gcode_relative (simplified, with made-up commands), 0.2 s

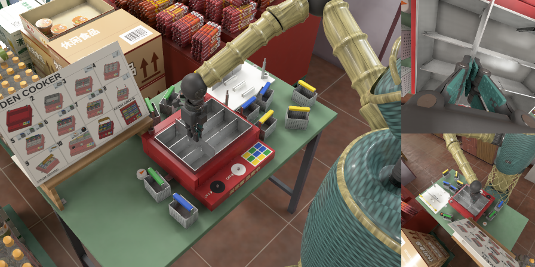R 694 -88 133, 1 0 -100, -14 -99 -1, 1. Base. Camera 79 664 1233, 41 -52 -75, -79 -61 0

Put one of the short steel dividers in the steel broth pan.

G91 G1 X0.2 Y0.0 Z-18.4 A0.0 B0.0 C0.0 S0.0
